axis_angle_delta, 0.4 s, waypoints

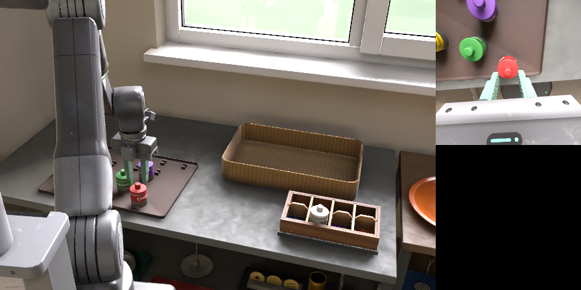R 533 46 96, 1 0 -100, -19 -98 0, 34. Base. Camera -540 -289 858, 85 9 -51, 11 -99 0

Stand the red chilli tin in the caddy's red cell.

position: 0.0 0.1 -2.2; rotation: 0.20 0.94 0.28 0.2
base: 0.0 0.0 0.0
